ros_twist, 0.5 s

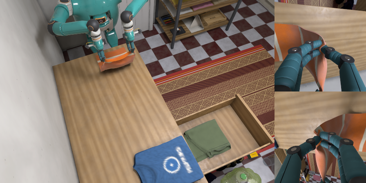R 618 -113 1071, 26 0 -96, -96 2 -26, 0, tips 0 -8 146, 12 6 146, -12 7 147. L 615 89 1063, 25 0 -97, 97 -1 25, 0, tips 0 8 145, 12 -5 146, -12 -6 146. Base. Camera 1502 -203 2103, -48 17 -86, 38 93 -2

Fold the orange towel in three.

right_twist: {linear: {x: 0.071, y: 0.000, z: -0.039}, angular: {x: -0.01, y: -0.08, z: 0.00}}
right_gripper: {position: 0.000}
right_thumb: {thumb_x: 0.000, thumb_y: 0.000, thumb_z: 0.000}
right_index: {index_x: 0.000, index_y: 0.000, index_z: 0.000}
right_middle: {middle_x: 0.000, middle_y: 0.000, middle_z: 0.000}
left_twist: {linear: {x: 0.071, y: 0.000, z: -0.038}, angular: {x: 0.00, y: -0.08, z: 0.00}}
left_gripper: {position: 0.000}
left_thumb: {thumb_x: 0.000, thumb_y: 0.000, thumb_z: 0.000}
left_index: {index_x: 0.000, index_y: 0.000, index_z: 0.000}
left_middle: {middle_x: 0.000, middle_y: 0.000, middle_z: 0.000}
cmd_vel: {linear: {x: 0.000, y: 0.000}, angular: {z: 0.000}}
